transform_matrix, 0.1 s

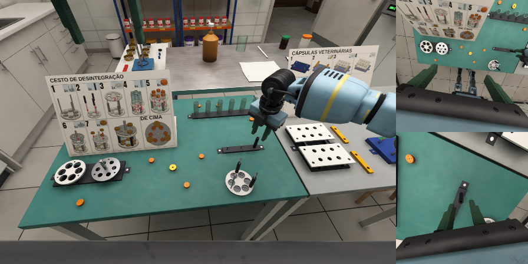R 548 -227 91, 0 -1 -100, -76 -65 0, 34. L 480 172 446, 0 0 -100, 0 -100 0, 110. Base. Head 0 47. Camera 121 0 561, 68 0 -73, 0 -100 0
right matrix: 0.650 -0.760 0.001 0.548 -0.760 -0.650 -0.007 -0.227 0.006 0.004 -1.000 0.091; gripper: 0.034
left matrix: 1.000 0.000 0.003 0.480 0.000 -1.000 -0.002 0.172 0.003 0.002 -1.000 0.446; gripper: 0.110
base: 0.000 0.000 0.000
head: 0.001 0.821

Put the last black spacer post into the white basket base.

right matrix: 0.645 -0.764 -0.001 0.553 -0.764 -0.645 -0.004 -0.228 0.002 0.003 -1.000 0.090
left matrix: 1.000 0.000 0.002 0.480 0.000 -1.000 -0.002 0.172 0.002 0.002 -1.000 0.446
